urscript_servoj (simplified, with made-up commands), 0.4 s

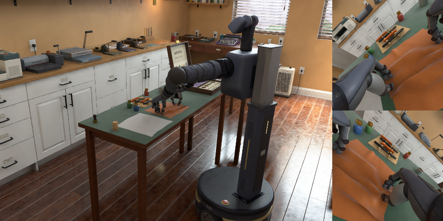R joints 65 -9 -91 91 28 -84 80, 423 212 796, 1 3 -100, 93 36 2, 16, tips 15 26 125, 24 55 126, 6 58 125, -10 40 66, -22 39 60. L joints 65 100 -98 135 27 -46 77, 370 397 796, 3 -2 -100, -98 -22 -2, 13, tips 15 -26 124, 24 -54 126, 6 -54 126, -9 -40 66, -21 -39 60. Torso joints 613. Base. Camera -1051 1496 1510, 72 -59 -37, -62 -78 3
right: servoj([1.1405, -0.1552, -1.5893, 1.5918, 0.4973, -1.4707, 1.3912])
right: rq_move(213)
right: set_thumb([0.015, 0.026, 0.125])
right: set_index([0.024, 0.055, 0.126])
right: set_middle([0.006, 0.058, 0.125])
right: set_ring([-0.010, 0.040, 0.066])
right: set_little([-0.022, 0.039, 0.060])
left: servoj([1.1334, 1.7511, -1.7057, 2.3555, 0.4768, -0.7973, 1.3492])
left: rq_move(220)
left: set_thumb([0.015, -0.026, 0.124])
left: set_index([0.024, -0.054, 0.126])
left: set_middle([0.006, -0.054, 0.126])
left: set_ring([-0.009, -0.040, 0.066])
left: set_little([-0.021, -0.039, 0.060])
set_torso([0.613])
set_base([0.000, 0.000, 0.0000])

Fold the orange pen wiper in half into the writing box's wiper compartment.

right: servoj([1.1366, -0.1557, -1.5925, 1.5854, 0.4987, -1.4671, 1.3902])
right: rq_move(255)
right: set_thumb([0.016, 0.040, 0.122])
right: set_index([0.022, 0.045, 0.123])
right: set_middle([0.006, 0.052, 0.122])
right: set_ring([-0.010, 0.040, 0.064])
right: set_little([-0.021, 0.039, 0.058])
left: servoj([1.1311, 1.7462, -1.7083, 2.3503, 0.4815, -0.7987, 1.3463])
left: rq_move(255)
left: set_thumb([0.017, -0.045, 0.120])
left: set_index([0.022, -0.043, 0.123])
left: set_middle([0.005, -0.045, 0.122])
left: set_ring([-0.009, -0.040, 0.063])
left: set_little([-0.021, -0.039, 0.058])
set_base([0.000, 0.000, -0.0001])
